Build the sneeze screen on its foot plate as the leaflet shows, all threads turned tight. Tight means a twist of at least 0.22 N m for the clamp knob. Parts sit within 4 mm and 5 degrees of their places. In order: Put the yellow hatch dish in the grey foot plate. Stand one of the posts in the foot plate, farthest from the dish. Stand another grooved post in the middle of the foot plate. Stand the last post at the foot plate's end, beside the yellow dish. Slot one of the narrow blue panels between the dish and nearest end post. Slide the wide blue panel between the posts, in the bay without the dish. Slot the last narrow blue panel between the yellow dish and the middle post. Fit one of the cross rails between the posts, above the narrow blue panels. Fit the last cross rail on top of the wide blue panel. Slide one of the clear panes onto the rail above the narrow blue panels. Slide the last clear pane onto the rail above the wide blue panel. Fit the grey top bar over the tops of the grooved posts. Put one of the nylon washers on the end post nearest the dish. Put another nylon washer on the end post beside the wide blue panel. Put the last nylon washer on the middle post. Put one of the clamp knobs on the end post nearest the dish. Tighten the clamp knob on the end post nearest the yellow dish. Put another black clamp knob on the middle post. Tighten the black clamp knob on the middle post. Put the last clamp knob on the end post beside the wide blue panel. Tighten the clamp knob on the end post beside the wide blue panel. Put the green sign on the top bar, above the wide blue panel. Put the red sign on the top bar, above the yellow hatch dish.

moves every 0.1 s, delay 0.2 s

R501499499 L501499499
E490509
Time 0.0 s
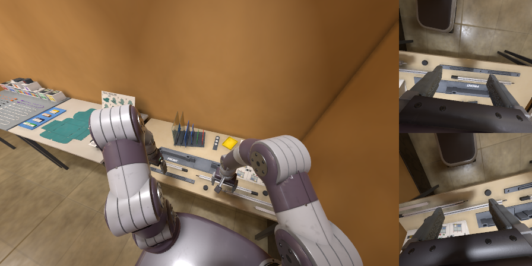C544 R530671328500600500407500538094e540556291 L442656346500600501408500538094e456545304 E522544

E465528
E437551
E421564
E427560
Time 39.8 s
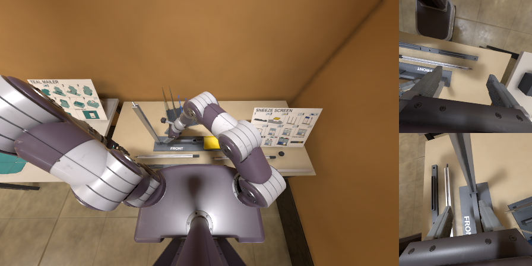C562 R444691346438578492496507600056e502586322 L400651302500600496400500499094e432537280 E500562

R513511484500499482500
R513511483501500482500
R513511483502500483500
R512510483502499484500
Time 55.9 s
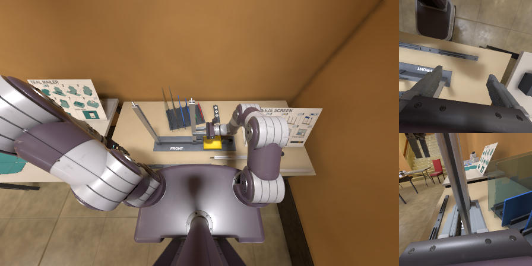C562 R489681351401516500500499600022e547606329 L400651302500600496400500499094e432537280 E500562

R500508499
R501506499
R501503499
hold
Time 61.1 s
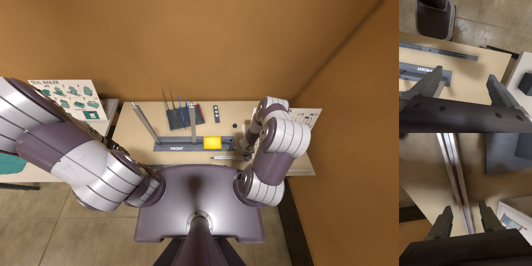C562 R578719324526597500499500600056e564594324 L400652302500600496400500499094e432538280 E500562

R501504500
hold
hold
R500499500500500500460
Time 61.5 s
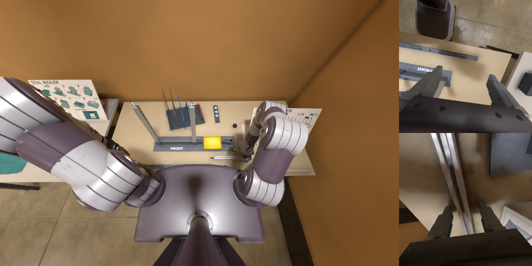C562 R580724324526597500499500600056e565599325 L400652302500600496400500499094e432538280 E500562

R500499500500500500460
R500500499500500500460
R501500500500499500476
hold
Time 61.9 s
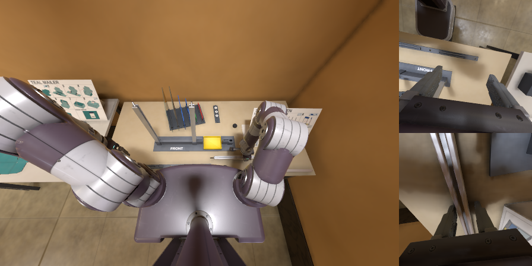C562 R580724324526597500499500600024e565599325 L400652302500600496400500499094e432538280 E500562

R500500499500500500500
hold
hold
R500491499
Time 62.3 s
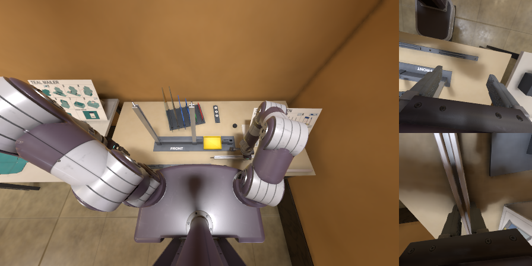C562 R580724324526597500498500600022e565599325 L400652302500600496400500499094e432538280 E500562

R500481499
R499474501500500502500
R496470502500501504500
R491470505501501508500
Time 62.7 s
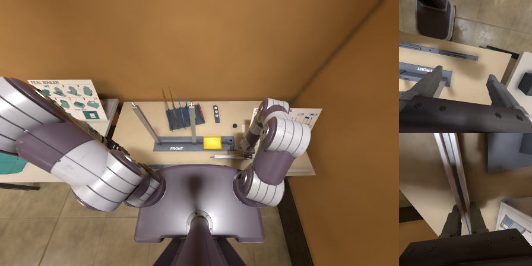C562 R580719324525597500498500600022e565595324 L400652302500600496400500499094e432538280 E500562

R487475508501501512500
R484477510500502515500
R482478511500502517500
R482478511501502518500
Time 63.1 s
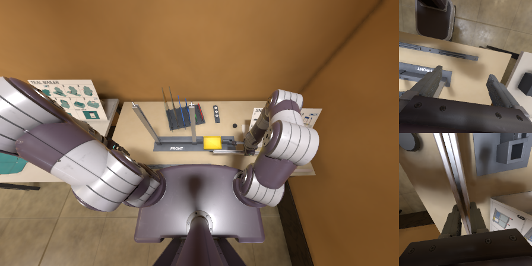C562 R575707327511599501500499600022e566582321 L400652302500600496400500499094e432538280 E500562

R482477511501502518500e507485488
R483476511500501518500e507488490
R484475511500501518500
R485474511500502518500
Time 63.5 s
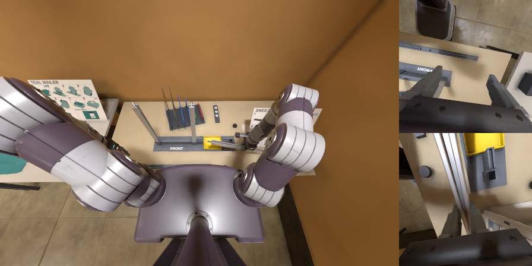C562 R567697332484599502503499600022e570573317 L400651302500600496400500499094e432538280 E500562

R485474510500501519500
R486474510500501519500
R488476509500501518500
R489478508499501518500
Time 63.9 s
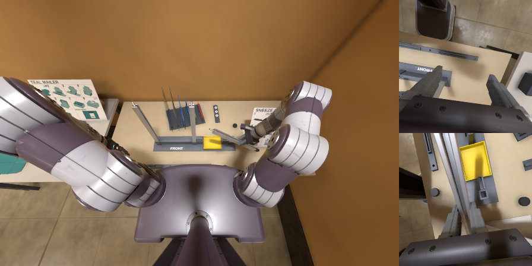C562 R560686337458591502504500600022e573569315 L400651302500600496400500499094e432538280 E500562

R491480508499501517500
R494484506499500515500
R496488504499500511500
R498494502499500506500
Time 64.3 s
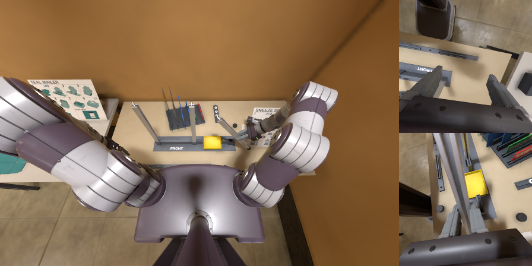C562 R556678340438578501505503600022e578570315 L400651302500600496400500499094e432538280 E500562

R499497500
hold
hold
hold
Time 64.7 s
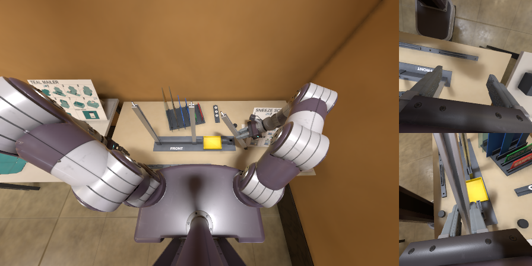C562 R555675342430571500505505600022e580572316 L400651302500600496400500499094e432538279 E500562

hold
R500499499
R499499499
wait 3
R500497499 L500498499
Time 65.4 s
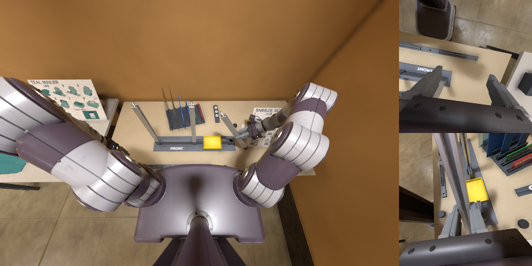C562 R555675342430571500505505600022e579572316 L400651302500600496400500499094e432538280 E500562

R500492499e500493500 L500492499e499492501
R500484499e501485500 L500485499e498484501
R500478500e501478501 L500479498e498478501
R500474499e500475499 L500475498e501476499
R500471499e499473498 L500472499e503476498
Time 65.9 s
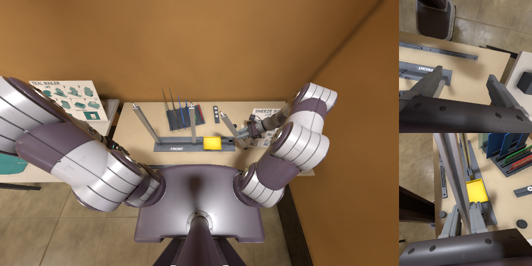C562 R555675342430571500505504600022e579572316 L400651302500600496400500499094e432538279 E500562

R500473499e500475498 L500474499e502477499
R500475499e500477499 L499477499e500478500
R500477499e500478500 L499478499e499478500
R500477499e501477500 L500477499e500478500
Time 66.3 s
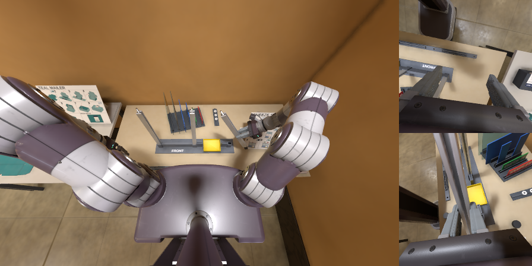C562 R555674342430572500505504600022e579571316 L400650302500600496400500499094e433537279 E500562

R500477499e501478500 L500478499e500478500
R500478499e500479500 L500479499e499479501
R500483499e501483501 L500483499e496481503
R499490498e502490502 L500491499e496488503
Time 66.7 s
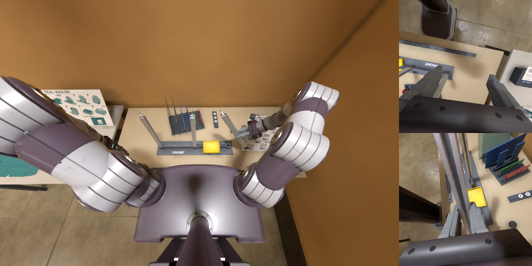C562 R555674342430571500505504600022e579571316 L400650302500600496400500499094e433537279 E500562

R500496499
L499499499
hold
hold
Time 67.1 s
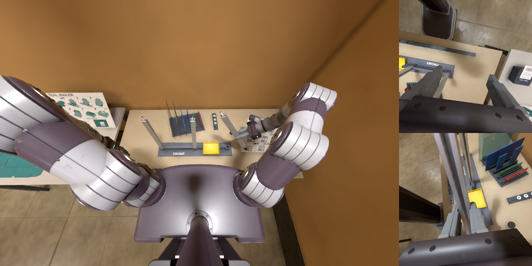C562 R555676342430571500505505600022e580572316 L400652302500600496400500499094e431538280 E500562

hold
R499500503501500504500
R498503507501500509500
R499505511501499513500
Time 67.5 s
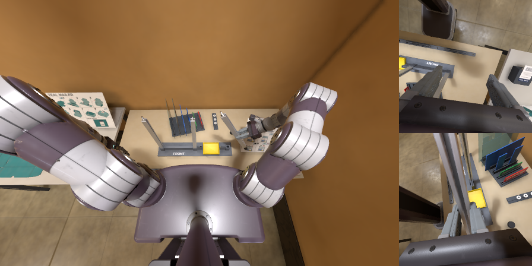C562 R555675342429571500505504600022e580572316 L400651302500600496400500499094e432537280 E500562

R499506514501499515500
R499507515502500516500
R498507515502500517500
R498507514502499517500
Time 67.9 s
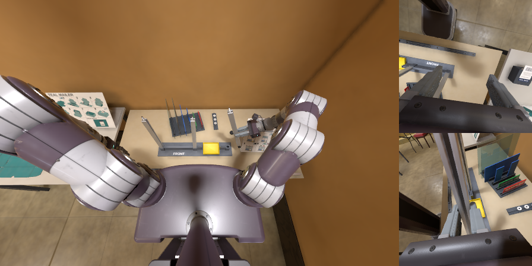C562 R554678347416555500502504600022e584583320 L400651302500600496400500499094e431537280 E500562

R498506512503500516500
R498505509503500513500
R498503506502500509500
R498501502501500505500
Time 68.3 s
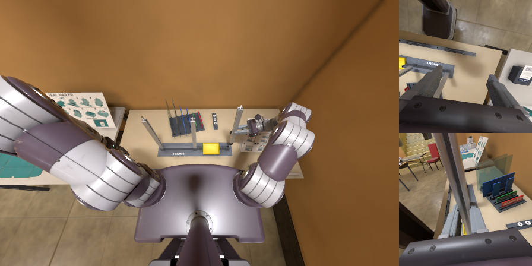C562 R554681353406534500500501600022e588602324 L400651302500600496400500499094e431537279 E500562

hold
hold
hold
hold
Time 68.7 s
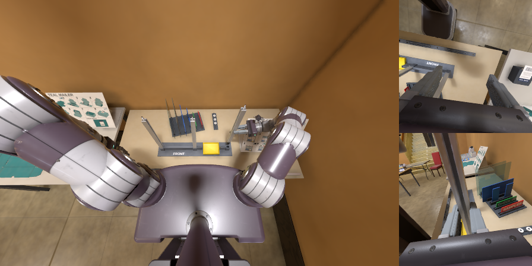C562 R553683355403526500500499600022e589609325 L400651302500600496400500499094e431537279 E500562

R501502496
R502505493500500501500
R502507492
R501508492
R500507493
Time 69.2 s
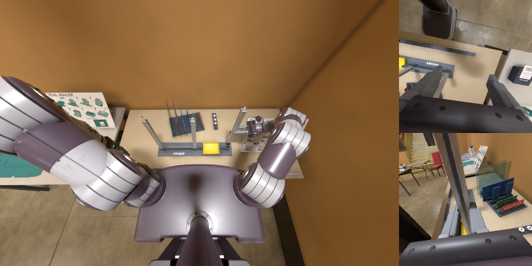C562 R554684354403525500500499600022e590611324 L400651302500600496400500499094e432537279 E500562

R500505496
R500502498
hold
hold
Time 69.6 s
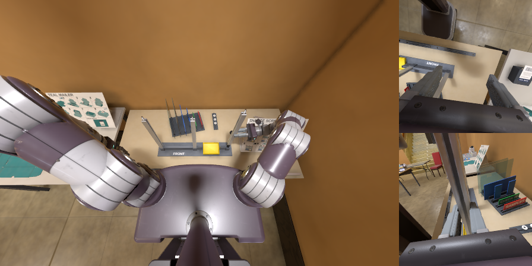C562 R554687351403525500500499600022e590613324 L400651302500600496400500499094e431537280 E500562

R500500499
R500503498500501501500
R499505498
R499506499
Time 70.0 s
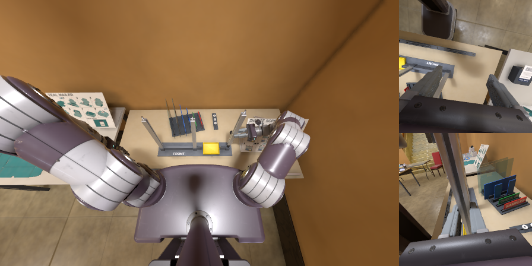C562 R554688351403525500500499600022e590614323 L400651302500600496400500499094e432537280 E500562

R500506499
R500505499
hold
hold
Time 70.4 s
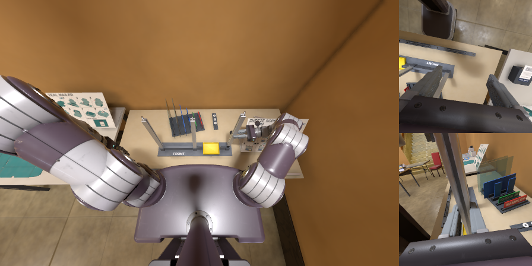C562 R554691351403525501501500600022e590617323 L400651302500600496400500499094e431537280 E500562

hold
hold
R499502498
R499507498500499501500
R499510498
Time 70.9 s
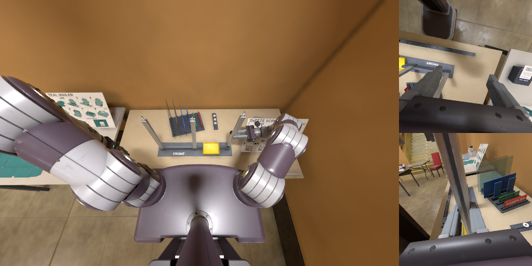C562 R554692351403525501501500600022e590618323 L400651302500600496400500499094e432537280 E500562

R499511499
R500511499
R500510498
R499508499
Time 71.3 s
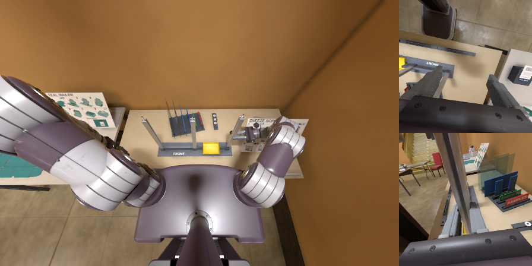C562 R554696351403524500500500600022e590624323 L400651302500600496400500499094e431537280 E500562

R499506499
hold
hold
hold
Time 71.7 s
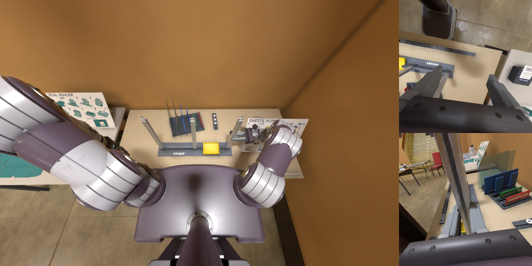C562 R554700351403524500500500600022e589628322 L400651302500600496400500499094e432537280 E500562

R499500499500500500528 L509504508502499499460e499500505
R501500499 L519509517505499498460e499501511
R508498499 L527514526507499498460e500504514
R516495499 L533516532507498497479e502508516
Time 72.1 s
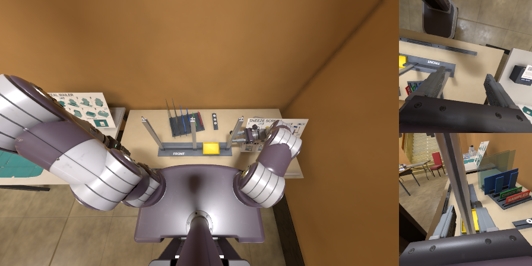C562 R554701351403524500500500600050e589629322 L403653305501600498400501498068e431538281 E500562

R524493499 L537516534507498497500e505509519
R529490497499500499500 L538516535508497498500
R530487492499502496500 L538515535507497498500
R527483485498504493500 L537514534507498498500
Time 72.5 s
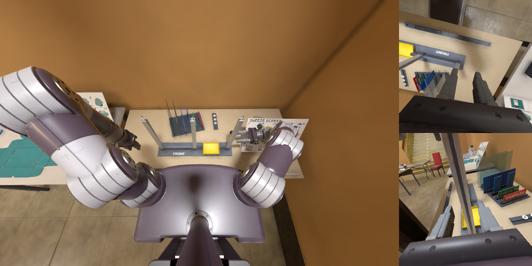C562 R561699351403524500500500600050e593629320 L415659317504600507400504496034e432540288 E500562

R524478478497505489500 L537513535507498499500
R521474473496506487500 L537513536506497499500
R518473469495507486500 L536513537506497499500
R516472468495508485500 L534513539507497500500
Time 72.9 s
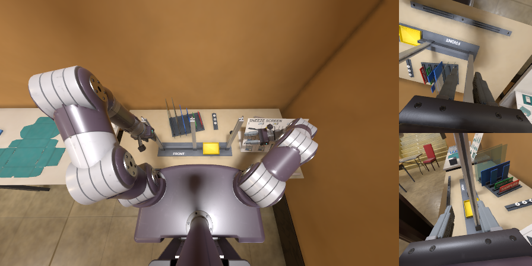C562 R574691344407537506508503600050e600616315 L433667334504598517400506492034e438545297 E500562

R515472467496507485500 L530513542507497500500
R514472466497507485500 L527514544507498500500
R513472466497507485500 L523515547508498500500
R513472465497507485500 L520515548508497501500
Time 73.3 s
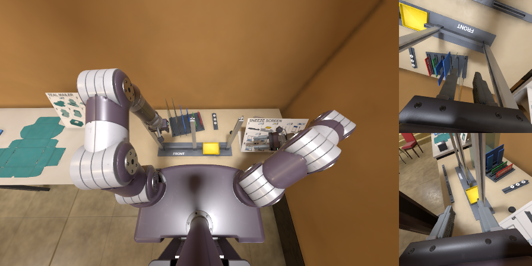C562 R581679330419556515521506597050e602589305 L448673352503597525401506488034e447553308 E500562

R512472465497508485500 L519515549509497501500
R511472465497508485500 L519515549509498501500
R511473465497507485500 L519516548509498501500
R510474467497507486500 L519517548509498501500
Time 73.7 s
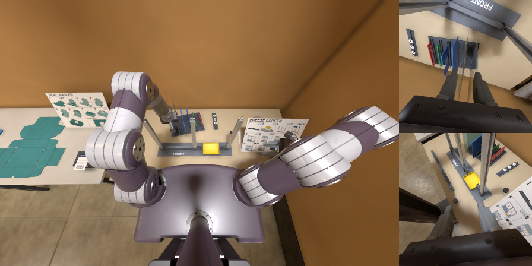C562 R587669317434572521534503594050e597567290 L456680370500594534401505485034e454564320 E500562

R508478472498506488500 L519519547509498501500
R505484478499504491500 L518522543508497501500
R502492488 L514521535507497501500
R501497496499500499500 L510517526506498501500
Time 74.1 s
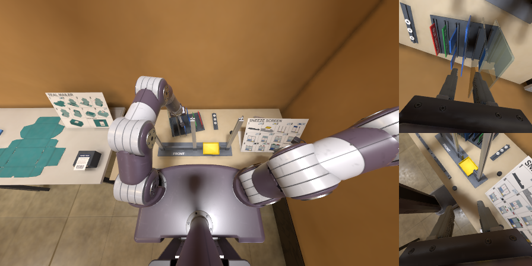C562 R592658303455586526545497589050e585551278 L466690393496589546402505482034e461577331 E500562

L506509514504499501500
R499499498
hold
hold
